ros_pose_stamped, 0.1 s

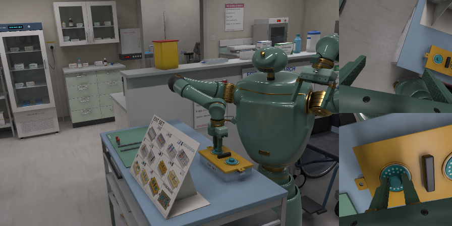R 392 -149 81, 0 0 -100, 48 88 0, 25. L 477 262 389, 41 -17 -90, -38 -93 1, 110. Base. Camera 1574 505 679, -75 -60 -29, -61 79 -5
right_pose: {position: {x: 0.3924, y: -0.1490, z: 0.0808}, orientation: {x: 0.246, y: 0.969, z: 0.000, w: 0.000}}
right_gripper: {position: 0.0248}
left_pose: {position: {x: 0.4768, y: 0.2619, z: 0.3886}, orientation: {x: 0.955, y: -0.187, z: 0.224, w: 0.047}}
left_gripper: {position: 0.1100}
base: {forward: 0.0000, left: 0.0000, turn_left: 0.000}

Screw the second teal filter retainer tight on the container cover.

right_pose: {position: {x: 0.3928, y: -0.1489, z: 0.0804}, orientation: {x: 0.422, y: 0.906, z: 0.000, w: 0.000}}
right_gripper: {position: 0.0166}
left_pose: {position: {x: 0.4768, y: 0.2620, z: 0.3886}, orientation: {x: 0.955, y: -0.187, z: 0.224, w: 0.047}}
base: {forward: 0.0000, left: -0.0001, turn_left: 0.000}
